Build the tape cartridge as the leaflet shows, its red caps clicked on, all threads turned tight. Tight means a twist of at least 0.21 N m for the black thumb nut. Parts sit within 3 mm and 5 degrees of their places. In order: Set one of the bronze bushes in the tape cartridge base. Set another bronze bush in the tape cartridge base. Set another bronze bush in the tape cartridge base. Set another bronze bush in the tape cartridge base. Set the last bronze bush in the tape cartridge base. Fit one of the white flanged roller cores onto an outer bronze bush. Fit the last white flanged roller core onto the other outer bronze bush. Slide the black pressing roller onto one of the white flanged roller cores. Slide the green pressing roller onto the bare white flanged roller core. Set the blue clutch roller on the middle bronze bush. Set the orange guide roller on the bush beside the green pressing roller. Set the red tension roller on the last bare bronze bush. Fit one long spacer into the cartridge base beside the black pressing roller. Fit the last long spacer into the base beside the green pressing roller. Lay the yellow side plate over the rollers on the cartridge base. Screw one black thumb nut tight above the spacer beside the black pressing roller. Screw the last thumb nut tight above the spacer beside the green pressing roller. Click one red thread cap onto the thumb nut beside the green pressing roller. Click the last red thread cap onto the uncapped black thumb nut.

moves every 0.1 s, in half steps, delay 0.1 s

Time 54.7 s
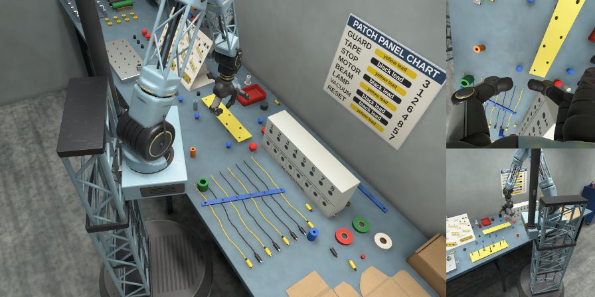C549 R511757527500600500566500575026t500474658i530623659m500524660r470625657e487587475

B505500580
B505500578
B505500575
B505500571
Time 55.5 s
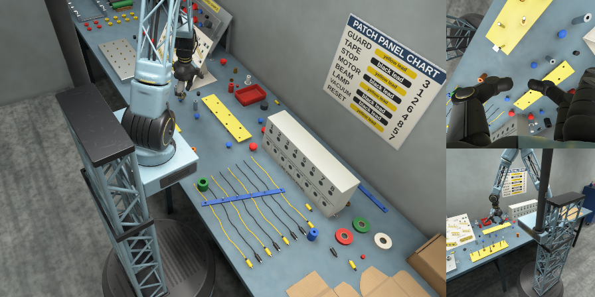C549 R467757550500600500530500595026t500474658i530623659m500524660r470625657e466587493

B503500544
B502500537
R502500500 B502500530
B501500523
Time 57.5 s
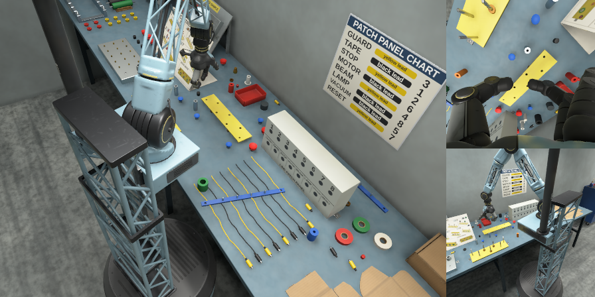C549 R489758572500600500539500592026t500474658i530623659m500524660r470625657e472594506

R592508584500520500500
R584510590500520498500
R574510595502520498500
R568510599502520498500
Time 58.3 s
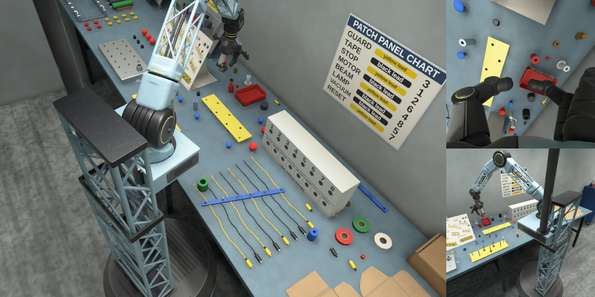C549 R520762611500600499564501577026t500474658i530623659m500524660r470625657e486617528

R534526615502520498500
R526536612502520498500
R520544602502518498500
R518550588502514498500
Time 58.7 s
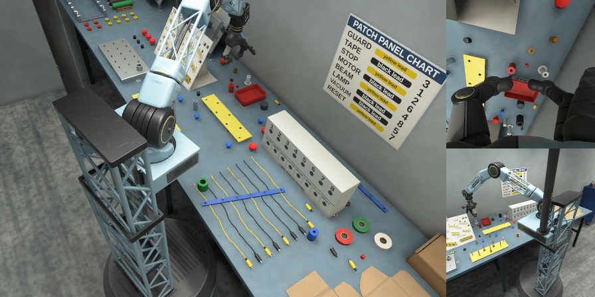C549 R527766632500600499573501569026t500474658i530623659m500524660r470625657e489636542

R509568552
R500586520504504500500
R498592502
R500584498502500500500
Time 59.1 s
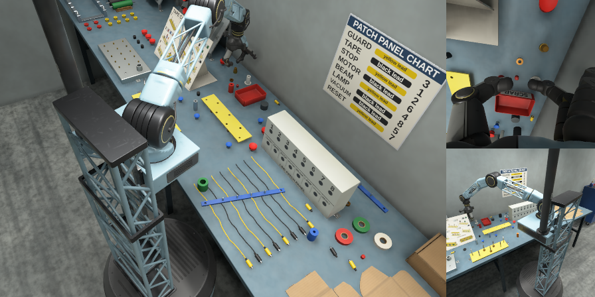C549 R529782644500600499578501563026t500474658i530623659m500524660r470625657e490656551

R498568500
R498548500
R500524498
R500508498
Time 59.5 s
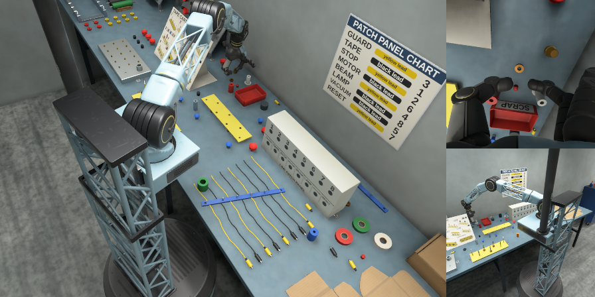C549 R529795644500600499577501563026t500474658i530623659m500524660r470625657e492665553

hold
hold
hold
R498502502502512500500
R494506504502522498500
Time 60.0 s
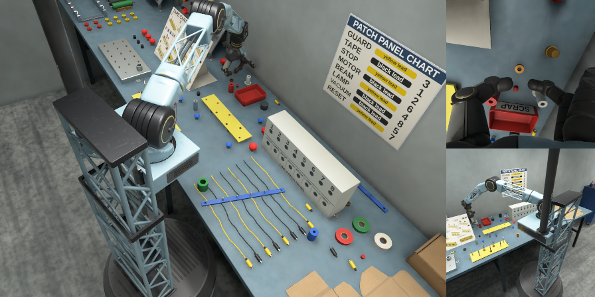C549 R529795644500600500578500563026t500474658i530623659m500524660r470625657e492665553

R494522504500522498500
R496538502500514500500
R502554498
R502558498500502500500
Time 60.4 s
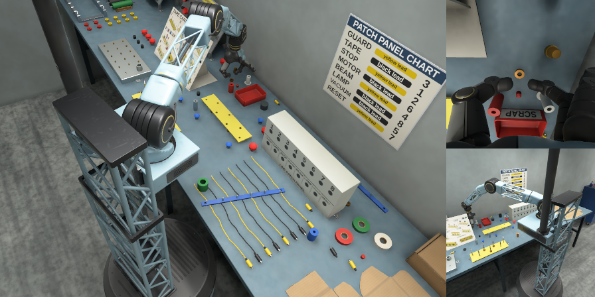C549 R528801644500600500585500552026t500474658i530623659m500524660r470625657e490669555

R500546498
R498528500
R500510500
hold
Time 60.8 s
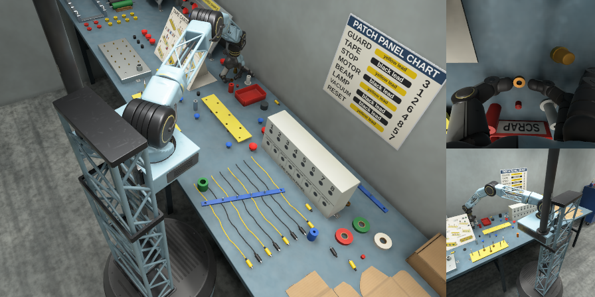C549 R528809644500600500586500552026t500474658i530623659m500523660r470625657e491675556

hold
R500498498t500503500i500502498m500497500
R500492498t500505500m500495500
hold
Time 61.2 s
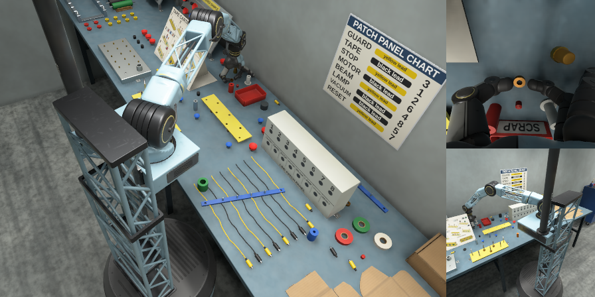C549 R528809644500600500586500552024t500475658i530623659m500522660r470625657e491675556

R500494500t500504500m500495500
Rt500503500m500495500
Rt500503500m500495500
Rt500499500m500499500
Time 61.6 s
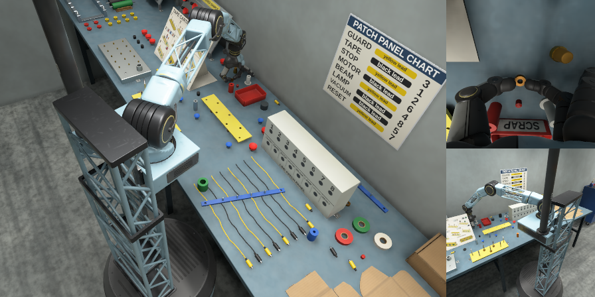C549 R528808644500600500586500552015t500479658i530622659m500517660r470625657e490674556

Rt500501498i500501499m500497498r500498502
Rt500502498i500497502m500496497r500494505
R500494500i500494505r500493506
R500482500t500504498i500494505m500495498r500492506
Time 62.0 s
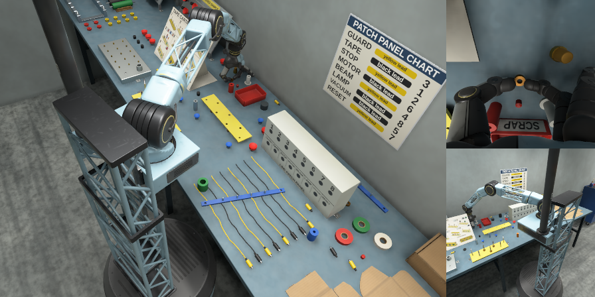C549 R528808644500600500586500552014t500479658i530620661m500516660r470623658e490674556

R502462500i500496503r500492506
R502444500i500497502r500492506
R500422500r500492505
R498408498t500503499i500498502r500492505
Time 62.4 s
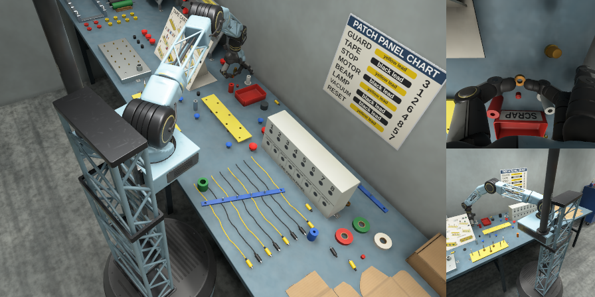C549 R528799644501600500586499552014t500479658i530612667m500516660r470612666e490669555

R500392500i500497502r500492505
R500386498r500493504
R500384500i500499500r500494504
R496386496500496500500
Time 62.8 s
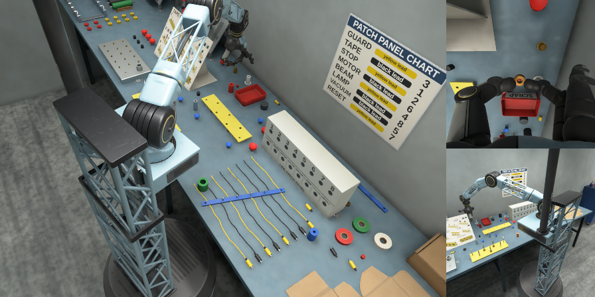C549 R528780644501600501586499552013t500479658i530607671m500516660r470604671e488655551

R483396472498480500500e462418473
R467406445498462500500e437400467
R447410433498450500500e435392455
R437410431498446500500e453390439
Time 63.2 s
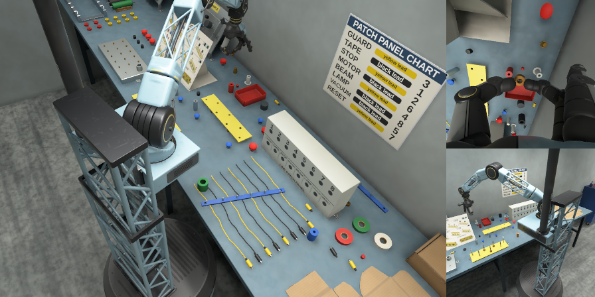C549 R523757637501600501575499566013t500479658i530604673m500516660r470601674e481637545

R429412433498442500500e465396431
R423412437498440500500e469404429
R415418444498438500500
R407430448498438500500
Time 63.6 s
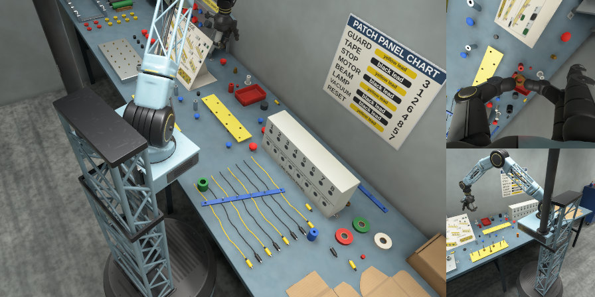C549 R509738624501600502542498591013t500479658i530604673m500516660r470600674e472615531

R399456448496434500500
R393482446496432500500
R393510448498430500500
R395528452498432500500
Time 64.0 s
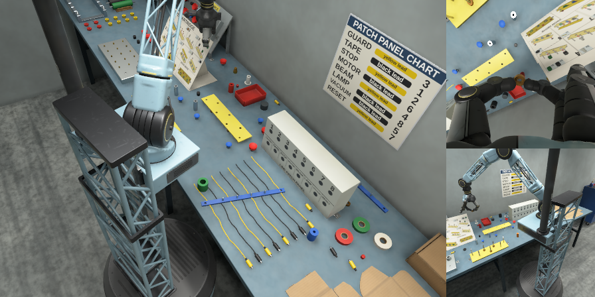C549 R490731615501600501502499600013t500479658i530604673m500516660r470600674e466601518

R397548456498432502500
R397566460498434502500
R399576460498436500500
R397576460500436500500
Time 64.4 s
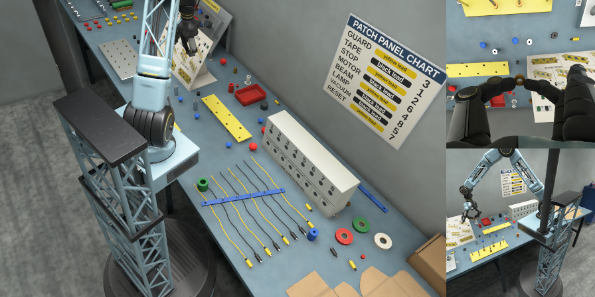C549 R466742605501600501450500587013t500479658i530604673m500516660r470600674e463599516

R397574462500436500500
R399574464500436500500
R399576464500438500500
R397576464500438502500
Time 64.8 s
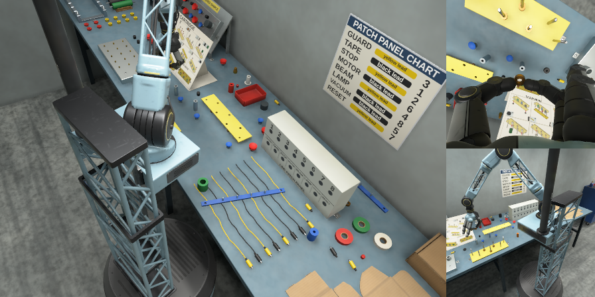C549 R445758597501600500416501555013t500479658i530604673m500516660r470600674e459602520

R397576466500438502500
R399576468500438500500
R405574468500440500500e451540539
R412568472500446500500
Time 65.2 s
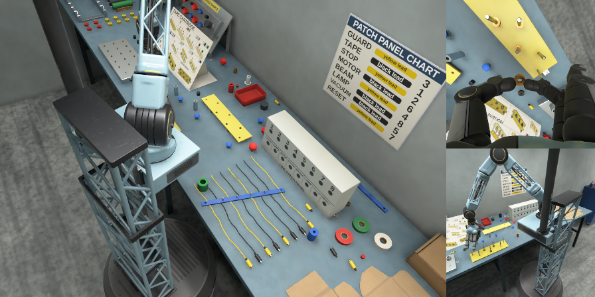C549 R424774591501600500401501513013t500479658i530604673m500516660r470600674e452609529

R432556479500458502500
R450544483500470502500
R472524489500482502500
hold
